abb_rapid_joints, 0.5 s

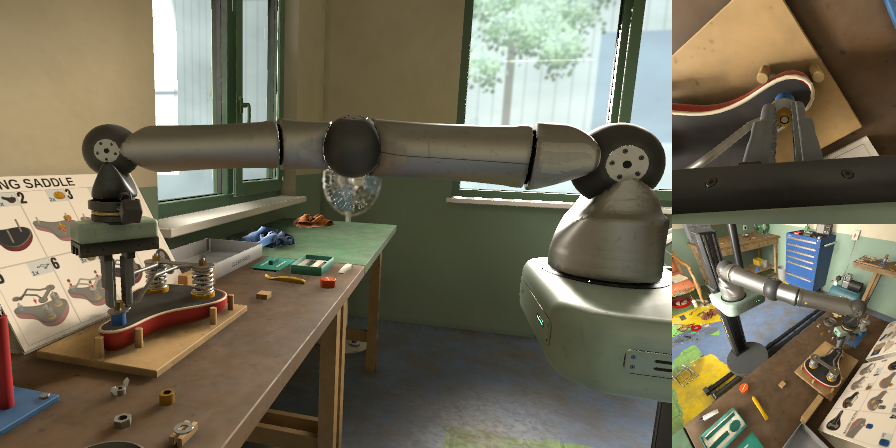R joints 3 86 76 34 -77 86 61, 750 166 93, 0 0 -100, 50 86 0, 12. Torso joints 550. Base. Camera 270 707 313, 24 -96 -15, -97 -25 3
MoveAbsJ [2.9,86.3,76.3,34.2,-76.7,85.6,60.6], vmax, fine, tool0;
g_MoveTo 12.2;
Set_torso [549.8];
Set_base [0.0,0.0,0.0];

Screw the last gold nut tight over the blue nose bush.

MoveAbsJ [1.3,86.2,74.6,31.0,-74.8,85.4,115.8], vmax, fine, tool0;
g_MoveTo 8.6;
Set_torso [548.8];
Set_base [0.0,0.2,0.0];
